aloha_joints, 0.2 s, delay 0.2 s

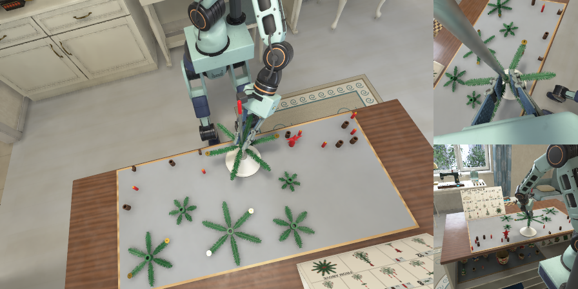R joints -39 21 -26 118 -42 37 101, 521 -8 178, 34 -46 -82, -80 -60 1, 21. Torso joints 336. Camera 842 -82 849, -44 -1 -90, 23 97 -13
[-0.683, 0.363, -0.449, 2.060, -0.726, 0.651, 1.764, 0.15, 0.336]

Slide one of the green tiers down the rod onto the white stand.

[-0.715, 0.551, -0.497, 2.103, -0.802, 0.458, 1.942, 0.00, 0.336]
